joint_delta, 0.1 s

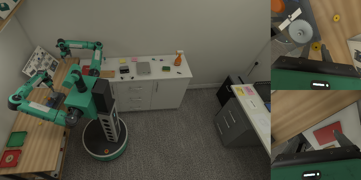R joints 114 79 -90 111 -77 111 -141, 457 -463 214, 1 0 -100, -8 -100 0, 110. L joints 118 5 -106 97 117 -75 145, 483 -93 140, 1 0 -100, 87 -48 0, 34. Torso joints 518. Base. Camera -552 720 1406, 13 -60 -79, -98 -20 0

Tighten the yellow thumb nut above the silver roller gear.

L503501497501503504532469 B500500500
